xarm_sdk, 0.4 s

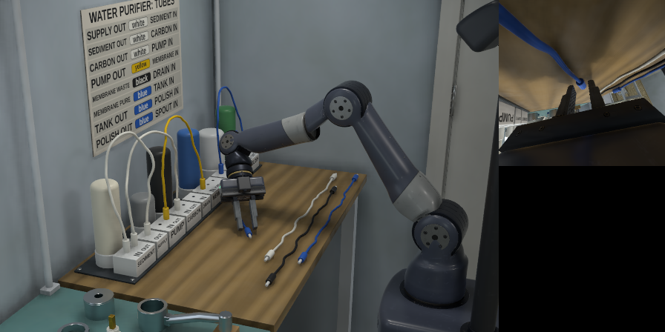R 517 86 823, -38 59 -71, -84 -55 0, 26. Base. Camera -53 1498 1526, 35 -87 -34, -93 -37 0
arm.set_servo_cartesian([517.2, 85.5, 823.0, -179.7, 45.0, -56.8])
arm.set_gripper_position(203)
base.move(0.0, 0.0, 0.0)

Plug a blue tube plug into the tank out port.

arm.set_servo_cartesian([515.6, 87.9, 816.2, -179.7, 45.0, -56.8])
base.move(-0.1, 0.1, 0.0)
